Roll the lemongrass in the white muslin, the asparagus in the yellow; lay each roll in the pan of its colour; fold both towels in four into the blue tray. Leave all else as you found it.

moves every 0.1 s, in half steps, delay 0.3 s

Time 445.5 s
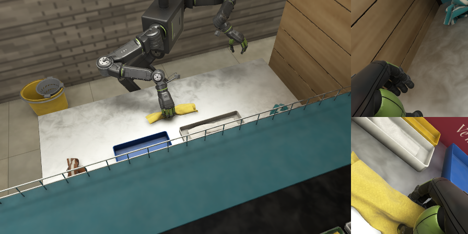C550 R482819528503600503535501406029t515525624i521569625m504569625r487566622l472566609e396764567 L586789621516598493411518542041t515481624i521425625m504425625r488425621l473423610e580751709

R502476501
R502476501
R500482500m500499500
R499488502t500502500i500499500r500499500
Rm500499500l501499500
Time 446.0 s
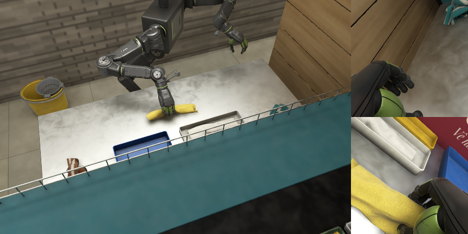C550 R482814528503600502535501406024t515528623i521566624m504568625r487564621l472566609e396763567 L586789621516598493411518542041t515481624i521425625m504425625r488425621l473423610e580751709

Rt499499502i500499501m500497501r500496500l501495500
Rt499500502i500498501m500496501r500496500l500495500
Rt500502501m500496500r500495500l500495500
Rt500505500i500496500m500494500r500495500l500495500
Rt500505500i500495500m500495500r500495500l500495500
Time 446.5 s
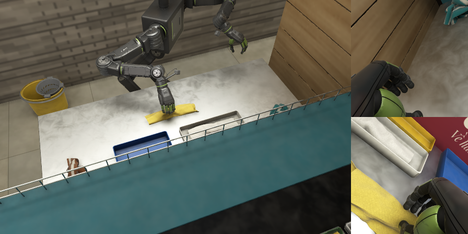C550 R482812528503600503535501406021t515530624i521565625m504566625r487561621l473563609e396763567 L586789621516598493411518542041t515481624i521425625m504425625r488425621l473423610e580751709

Rt500505500i500495500m500495500r500495500l500495500
Rt500505500i500495500m500494500r500495500l500494500
Rt500505500i500495500m500495500r500495500l500494500
Rt500505500i500495500m500494500r500495500l500495500
Rt500489500i500510500m500511500r501512500l499510500
